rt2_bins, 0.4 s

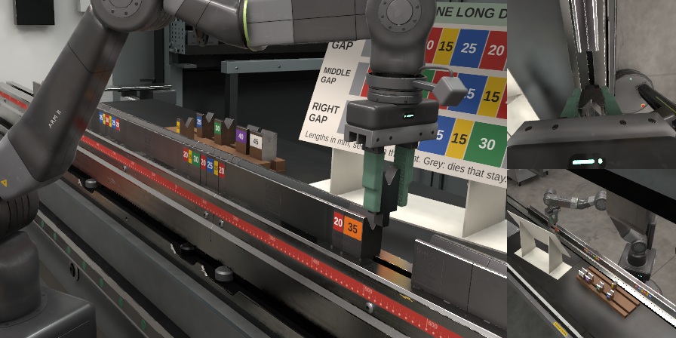R 143 -634 108, 0 0 -100, -90 44 0, 36. Base. Camera -598 -863 339, 84 47 -25, 50 -87 3

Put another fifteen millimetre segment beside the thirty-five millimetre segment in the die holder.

0 127 127 99 128 128 128 254 128 128 128
